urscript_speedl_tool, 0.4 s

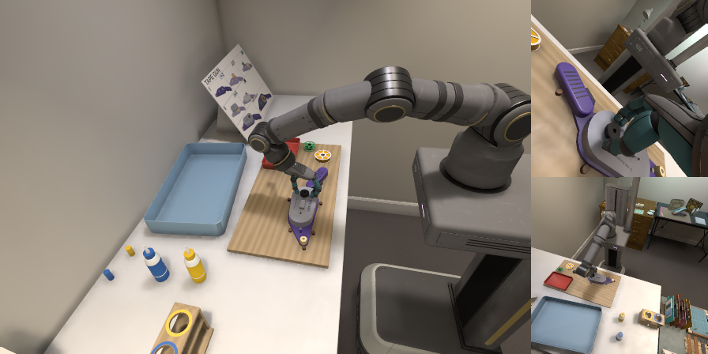R 61 602 621, 0 100 0, 96 0 -29, 33, tips 13 17 105, 18 62 105, 4 62 105. Base. Camera 662, -6 65 76, 100 9 0

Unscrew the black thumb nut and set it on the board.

speedl(in_tool([0.000, -0.001, 0.001, 0.00, 0.01, 0.00]), a=5)
rq_move(177)
set_thumb([0.000, 0.015, 0.000])
set_index([0.000, -0.010, 0.000])
set_middle([0.000, -0.008, 0.000])
set_base([0.000, 0.000, 0.000])
